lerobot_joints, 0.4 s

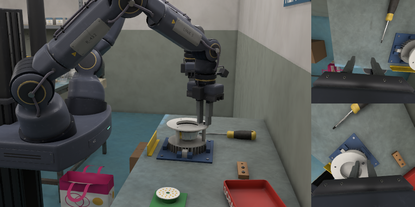R joints -22 54 9 78 -29 61 -9, 511 21 106, 1 0 -100, 81 -58 0, 22. L joints 13 24 11 101 -29 57 13, 453 273 142, 0 0 -100, -2 -100 0, 47. Torso joints 505. Base. Camera 543 -1013 415, -17 95 -24, 98 18 0
{"right_j1.pos": -21.9, "right_j2.pos": 53.7, "right_j3.pos": 9.2, "right_j4.pos": 78.4, "right_j5.pos": -29.1, "right_j6.pos": 61.1, "right_j7.pos": -9.4, "right_grip.pos": 20, "left_j1.pos": 12.9, "left_j2.pos": 24.2, "left_j3.pos": 11.0, "left_j4.pos": 101.4, "left_j5.pos": -29.4, "left_j6.pos": 57.3, "left_j7.pos": 12.8, "left_grip.pos": 43, "t1.pos": 504.6, "forward.pos": 0.0, "left.pos": 0.0, "turn_left.pos": 0.0}

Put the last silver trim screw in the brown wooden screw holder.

{"right_j1.pos": -22.0, "right_j2.pos": 53.6, "right_j3.pos": 9.3, "right_j4.pos": 78.3, "right_j5.pos": -29.0, "right_j6.pos": 61.3, "right_j7.pos": -9.4, "right_grip.pos": 0, "left_j1.pos": 12.9, "left_j2.pos": 24.2, "left_j3.pos": 11.0, "left_j4.pos": 101.4, "left_j5.pos": -29.4, "left_j6.pos": 57.3, "left_j7.pos": 12.8, "left_grip.pos": 43, "t1.pos": 504.6, "forward.pos": 0.0, "left.pos": 0.0, "turn_left.pos": 0.0}
